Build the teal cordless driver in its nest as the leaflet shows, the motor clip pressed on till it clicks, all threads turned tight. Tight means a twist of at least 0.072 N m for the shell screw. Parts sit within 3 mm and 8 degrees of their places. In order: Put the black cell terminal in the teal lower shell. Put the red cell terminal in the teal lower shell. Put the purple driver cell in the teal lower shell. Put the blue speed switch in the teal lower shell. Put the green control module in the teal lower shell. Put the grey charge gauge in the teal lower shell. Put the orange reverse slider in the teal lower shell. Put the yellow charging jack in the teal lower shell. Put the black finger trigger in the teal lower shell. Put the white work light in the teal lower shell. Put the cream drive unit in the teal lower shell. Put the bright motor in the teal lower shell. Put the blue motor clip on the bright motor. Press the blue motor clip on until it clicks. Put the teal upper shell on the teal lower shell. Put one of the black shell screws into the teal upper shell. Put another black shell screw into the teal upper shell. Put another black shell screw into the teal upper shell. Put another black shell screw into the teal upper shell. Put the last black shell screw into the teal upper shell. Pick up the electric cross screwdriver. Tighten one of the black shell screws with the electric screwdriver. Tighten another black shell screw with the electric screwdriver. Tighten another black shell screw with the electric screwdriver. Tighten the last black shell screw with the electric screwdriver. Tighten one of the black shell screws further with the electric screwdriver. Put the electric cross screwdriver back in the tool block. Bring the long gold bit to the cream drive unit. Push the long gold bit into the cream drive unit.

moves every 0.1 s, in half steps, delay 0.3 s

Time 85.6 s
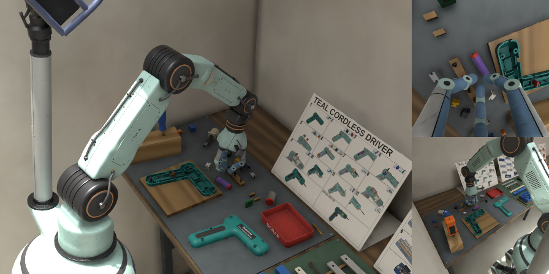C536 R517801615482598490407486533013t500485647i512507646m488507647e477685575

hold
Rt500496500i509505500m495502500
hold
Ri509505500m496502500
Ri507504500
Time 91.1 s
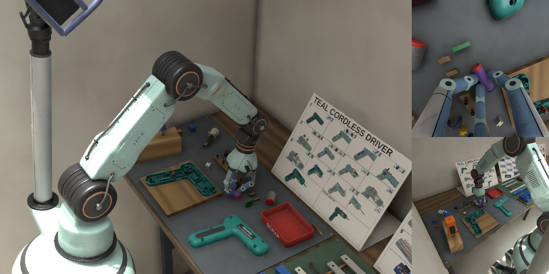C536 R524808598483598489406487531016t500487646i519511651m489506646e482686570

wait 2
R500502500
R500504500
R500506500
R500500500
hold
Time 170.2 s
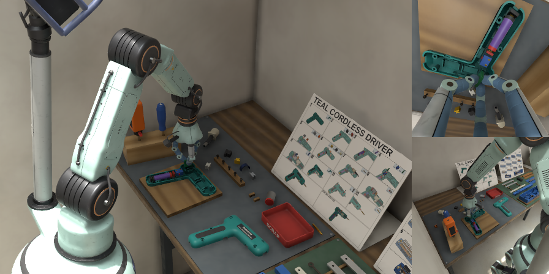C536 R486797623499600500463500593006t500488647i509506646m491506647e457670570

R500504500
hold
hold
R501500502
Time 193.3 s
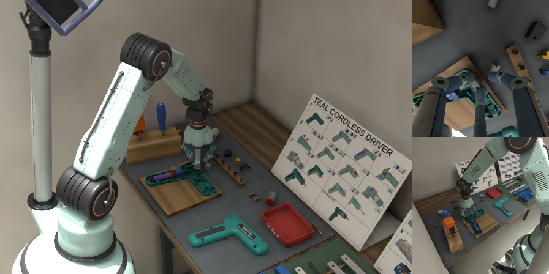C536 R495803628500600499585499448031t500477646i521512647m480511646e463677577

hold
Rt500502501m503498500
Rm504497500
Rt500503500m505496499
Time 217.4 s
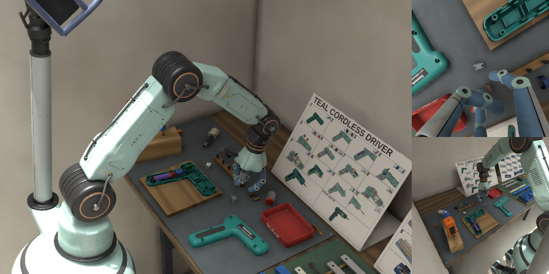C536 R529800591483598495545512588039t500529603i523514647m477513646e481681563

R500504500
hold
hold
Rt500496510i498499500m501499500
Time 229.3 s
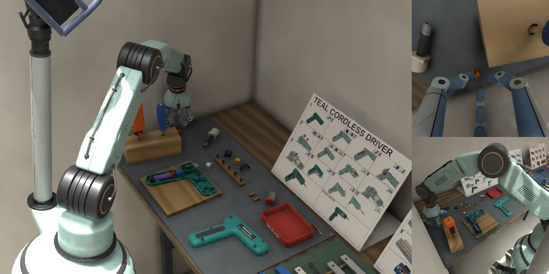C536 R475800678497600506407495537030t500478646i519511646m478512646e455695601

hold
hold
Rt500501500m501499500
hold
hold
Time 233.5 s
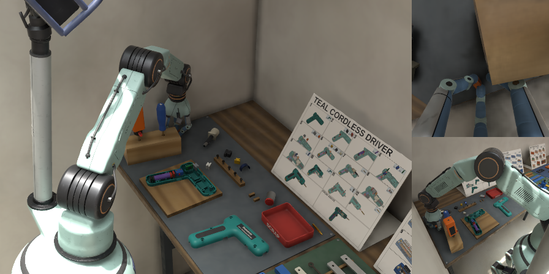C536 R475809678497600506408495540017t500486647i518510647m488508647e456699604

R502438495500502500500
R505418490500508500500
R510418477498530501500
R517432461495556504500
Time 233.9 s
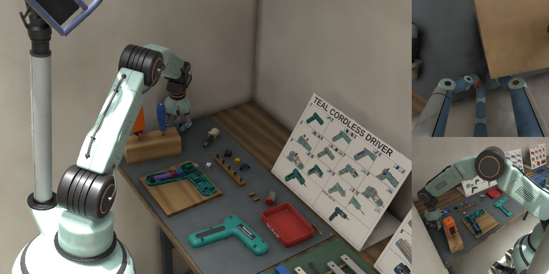C536 R475806678497600506408495540017t500486646i518510647m488508647e456697603

R521460454495570504500
R520484452494574502500
R521496454494574502500
R521500454494574502500
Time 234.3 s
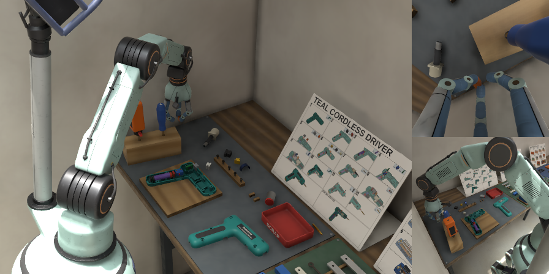C536 R477789673497600506420494559017t500486646i518510647m488508647e455688595

R519500454494576502500
R519500454494576502500
R521500454494576500500
R521502454496576500500
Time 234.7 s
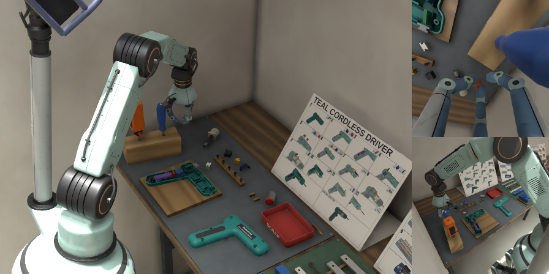C536 R482787662498600504464496593017t500486646i518510647m488508647e456682588

R521500454496576500500
R519500454496574500500
R521500454496576500500
R521500454496576500500
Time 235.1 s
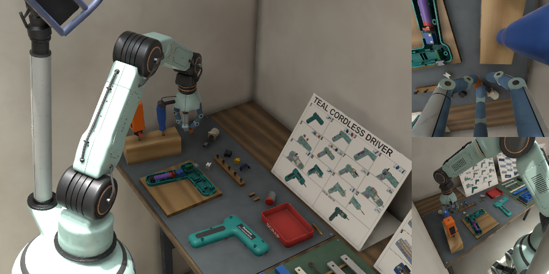C536 R486787652499600501522499598017t500486646i518510647m488508647e457678583

R521500454497576497500
R519500454497576497500
R519500454497574497500
R521500454497576497500
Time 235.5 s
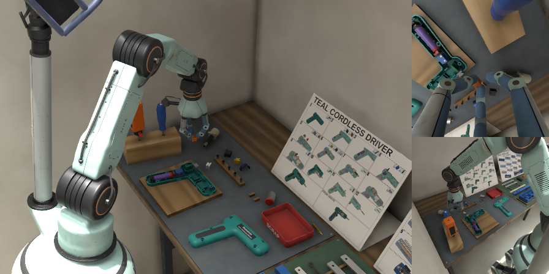C536 R491787642500600498571501570017t500486646i518510647m488508647e458675578

R521500454496576495500
R521504454496576495500
R521516454498574494500
R520530456498568494500
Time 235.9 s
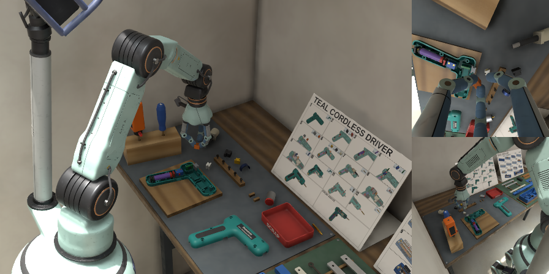C536 R495787631501600496598500520017t500486646i518510647m488508647e458672573

R515550466499550496500
R509564479499530498500
R505554490500514500500
R500534496
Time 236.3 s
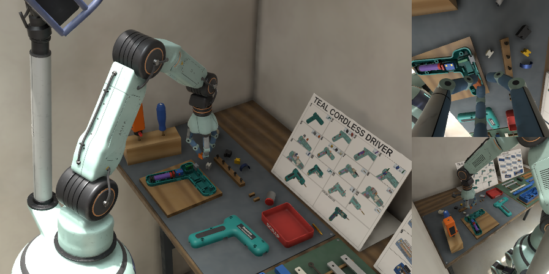C536 R500790621502600494594496466017t500486646i518510647m488508647e460672570

R499518498
hold
R500500500
hold
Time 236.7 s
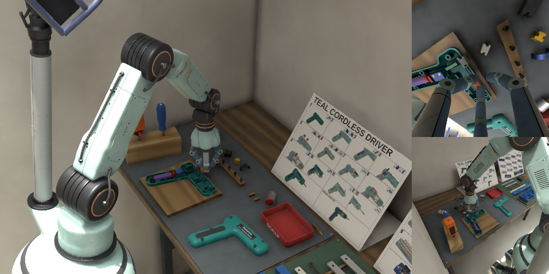C536 R501801618502600493588495453017t500486646i518510647m488508647e464675573

hold
R500502500500502500500
R499504498500504500500
R499504498500504500500
R499504498500504500500
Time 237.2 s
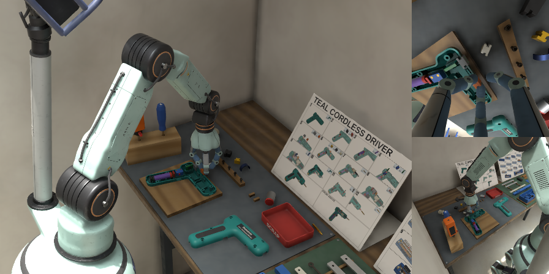C536 R501802618502600493588495453017t500486646i518510647m488508647e464676574

R500504500
hold
R500502500
R500502500
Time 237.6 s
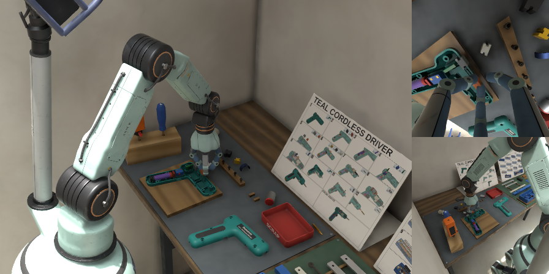C536 R501803618502600493587495450017t500486646i518510647m488508647e465676574

R500504500
hold
R500502500
R500502500
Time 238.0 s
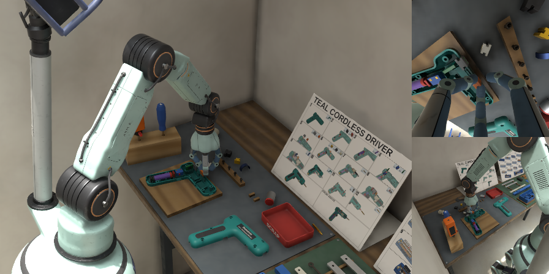C536 R501804618502600493587495450017t500486646i518510647m488508647e465676574

R500504500
hold
R500502500
hold
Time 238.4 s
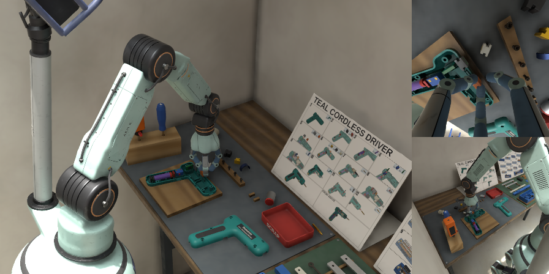C536 R501804618502600493587495450017t500486646i518510647m488508647e465677574

hold
Rt500493500m494503500
Rt500490500m492505500
Rt500488500m492505499
Rt500491500m496503500
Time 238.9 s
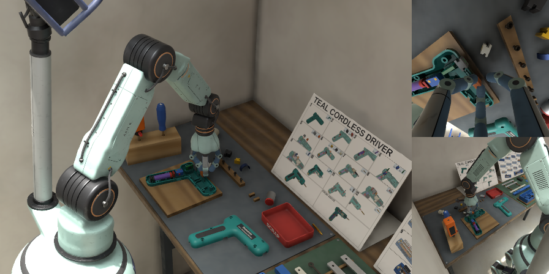C536 R501805618502600493587495450017t500486646i518510647m488508647e465677575

Rt500497501m501499501
Rt500506501m504498501
Rt500510501
hold
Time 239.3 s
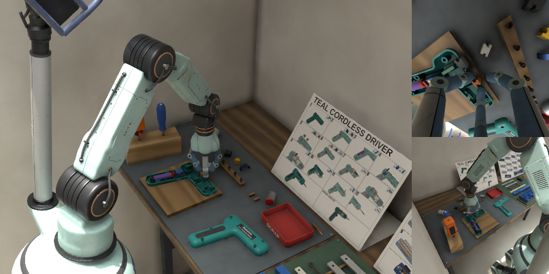C536 R501804618501600493587495450030t500475646i518510647m481512646e465677575

hold
Rm501499500
hold
hold
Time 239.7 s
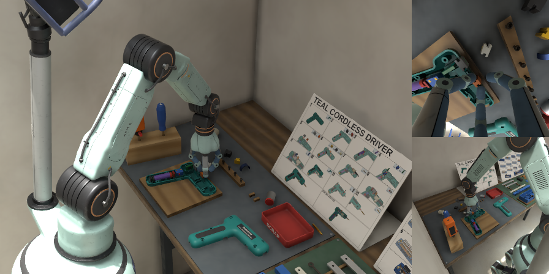C536 R500804618501600493587496450022t500483647i518510647m484510647e465677575

Rt500492500m499500500
Rt500487499m499500499
Rt500488498
Rt500488499
Rt500497500m499500500
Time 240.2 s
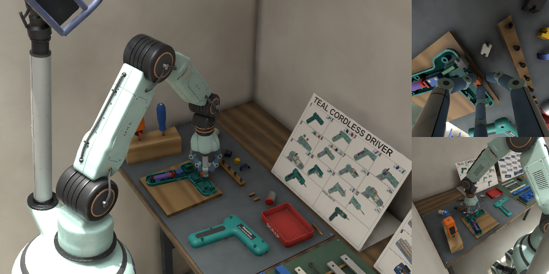C536 R501804618501600493587495450022t500482646i518510647m485510647e465677575

Rt500504502
Rt500508502
Rt500507501
Rt500508500
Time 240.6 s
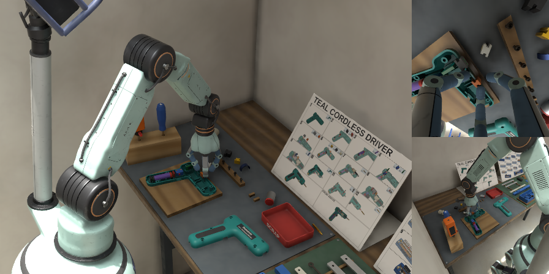C536 R501805618501600493587495450031t500470645i518510647m484510646e465677575

Rt500510499
Rt500512497
Rt500512496
Rt500510495
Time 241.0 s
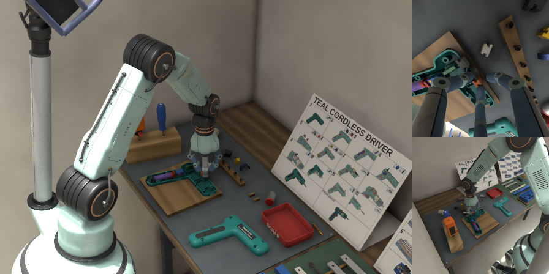C536 R500805618501600493587495450026t500477648i518510647m484510646e465677575

Rt500508494
R505492502t500505493
R506482504t500502494
R509476507500496500500t500497499
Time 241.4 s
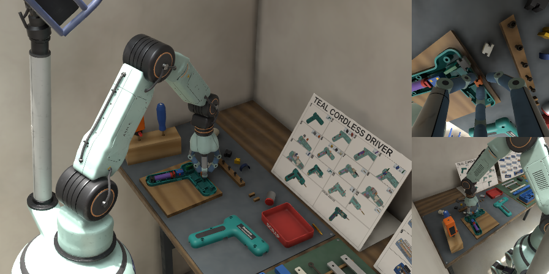C536 R500805617501600493587496451023t500482647i518510647m484510646e465677575

R516476513501490502500t500494504
R541480529500474504500t500495505
R569486546500456504500t500497504
R592492561500444504500
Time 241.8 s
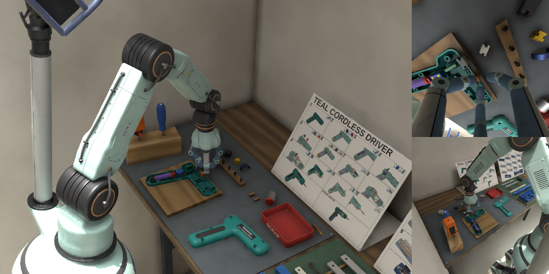C536 R502801619501600493588496453022t500483642i518510647m483510646e464676574

R596498566500440506500
R589504560500444506500
R569506546501454504500
R546508532503470501500
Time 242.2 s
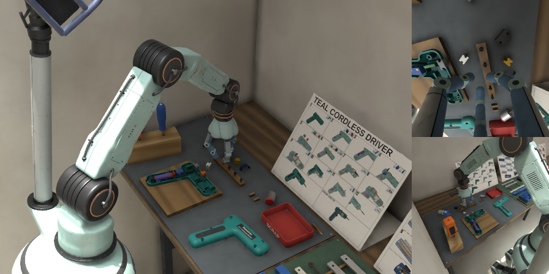C536 R518798629499600493599500485025t500479647i518510647m483510646e470682578

R526512518502484499500
R511508506502492499500
R503502501
R500500500
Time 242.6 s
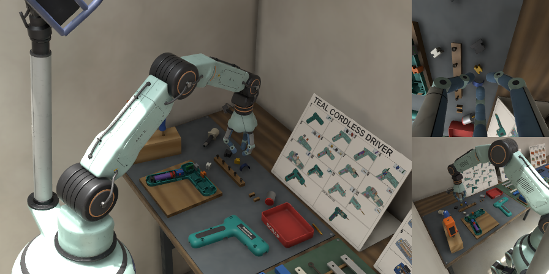C536 R531800638498600493599503514025t500479647i518510647m483510646e479696585

hold
Rt500498500i502501500m497502500
hold
hold
hold
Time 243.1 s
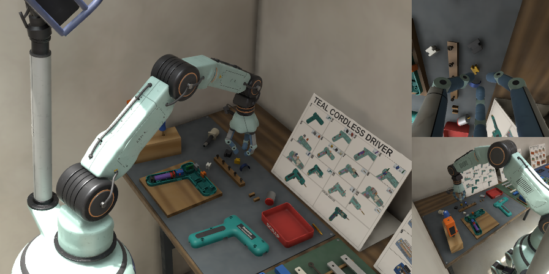C536 R532800639498600494599503516025t500479647i518510647m483510646e480697586

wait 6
R498504501t500501500i499500500
R495508504
R492512507498498501500
R488516509
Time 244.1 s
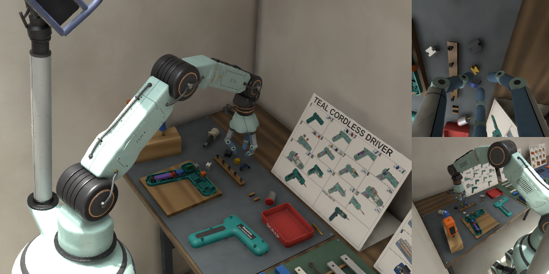C536 R532800639498600494599503516030t500477647i520511647m480511646e480697586

R488518509500498500500
R492514507
R495508504
hold
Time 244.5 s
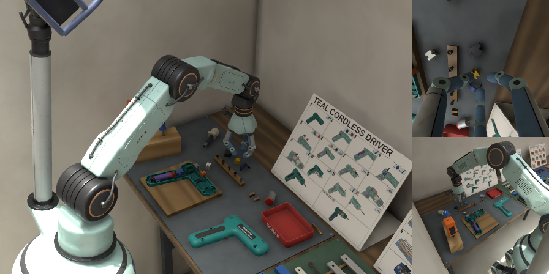C536 R530803640498600493598503517029t500478647i519511647m480511646e480699587

hold
hold
R500502500
R500506500
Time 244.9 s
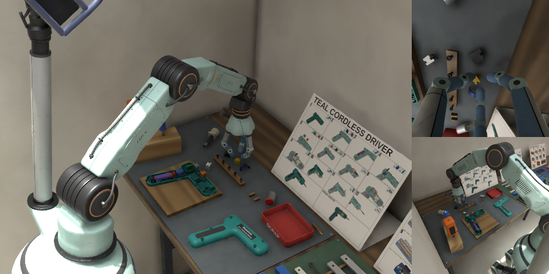C536 R529805641498600493598503518029t500478647i519511647m480511646e480699588

R500510500
R500510500
R499512498
R499512498
R500510500
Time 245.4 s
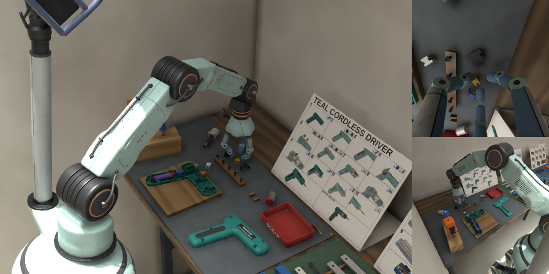C536 R529806641498600493598503518029t500478647i519511647m480511646e480700588

R500508500
hold
R500502500
hold
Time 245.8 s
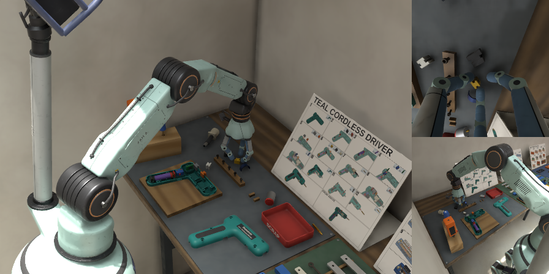C536 R529809641498600493598503518029t500478647i519511647m480511646e480701589

hold
hold
Rt500506500i501500500m506496500
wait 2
Rt500502500
Rt500503500m504498500
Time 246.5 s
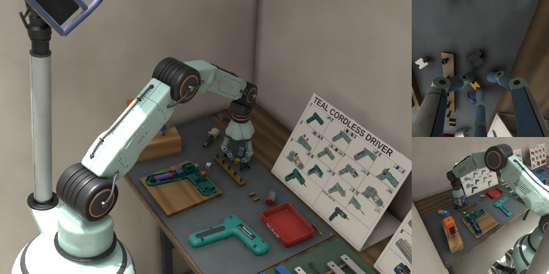C536 R529809641498600493598503518027t500479647i519511647m481511647e480701589

Rt500505499m505497499
Rt500506499m506496499
Rt500506498m506494497
Rt500505497m506493496
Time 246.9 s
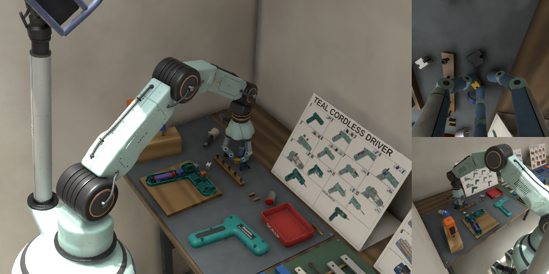C536 R529809641498600493598503518022t500483647i520511647m485509647e480701589

Rm505491495
hold
hold
R500484500499498498500
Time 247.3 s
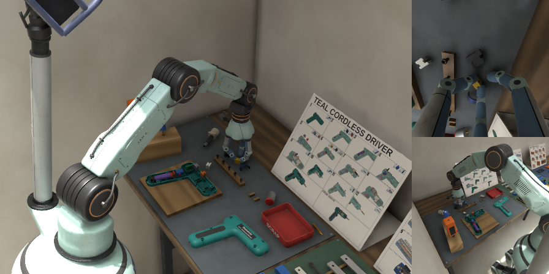C536 R529809641498600493598503518020t500485647i520511647m487509648e480701589

R493466498500492500500
R470450490503476501500
R447448479503458501500
R424464469503440501500
